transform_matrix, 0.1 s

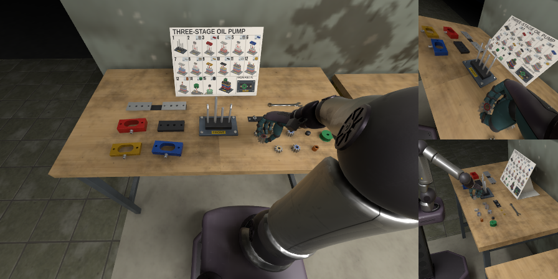R 389 -42 85, -12 19 -98, 84 55 1, 21, tips 15 29 124, 21 64 125, 5 65 125, -12 59 122, -28 61 109. Camera 13 154 595, 57 1 -82, 2 -100 0
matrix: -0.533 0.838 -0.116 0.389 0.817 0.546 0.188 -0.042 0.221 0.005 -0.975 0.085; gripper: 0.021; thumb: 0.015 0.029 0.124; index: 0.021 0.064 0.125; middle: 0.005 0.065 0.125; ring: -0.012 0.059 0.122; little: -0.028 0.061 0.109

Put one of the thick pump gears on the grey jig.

matrix: -0.534 0.837 -0.118 0.413 0.816 0.547 0.188 -0.011 0.222 0.005 -0.975 0.131; gripper: 0.006; thumb: 0.017 0.048 0.118; index: 0.020 0.055 0.122; middle: 0.005 0.057 0.122
